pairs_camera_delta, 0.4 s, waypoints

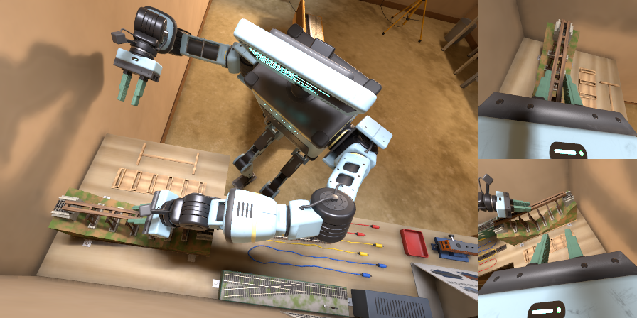R -311 -169 636, -34 93 10, -94 -35 4, 30. L -284 154 621, -89 14 44, 11 -87 49, 25. Base. Camera 837, 15 -47 -87

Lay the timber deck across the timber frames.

R: position x=+0 y=+0 z=+0 | L: position x=-2 y=+4 z=+9 rotation rx=+0.0 ry=+1.6 rz=-1.4 grip=-25 | base forward=+0 left=+0 turn_left=+0.0
